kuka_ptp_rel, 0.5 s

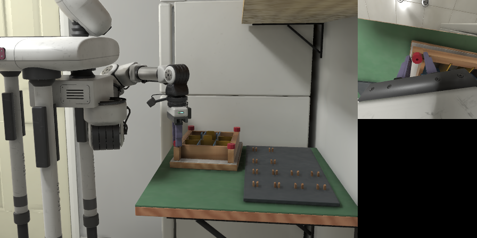R joints -106 110 56 143 51 92 115, 452 98 969, 0 0 -100, -36 93 0, 32. Torso joints 534. Base. Camera 654 -1289 1303, -14 97 -18, 99 14 -1

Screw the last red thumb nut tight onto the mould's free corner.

PTP_REL {A1 -0.30, A2 0.24, A3 -0.28, A4 0.32, A5 0.08, A6 -0.43, A7 -62.43}
